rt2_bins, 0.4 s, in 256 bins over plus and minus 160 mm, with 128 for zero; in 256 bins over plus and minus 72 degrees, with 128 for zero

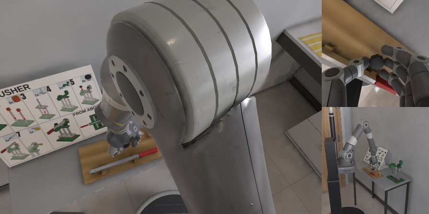R 418 256 59, 0 0 -100, 77 -64 0, 28, tips 0 -24 175, 30 20 177, 0 28 179, -30 21 177. Base. Camera 169 170 804, 49 -8 -87, -4 -100 7

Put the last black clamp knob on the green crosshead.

0 128 128 139 128 128 128 233 128 129 128 128 127 128 128 127 128 128 127 128 128 128 128
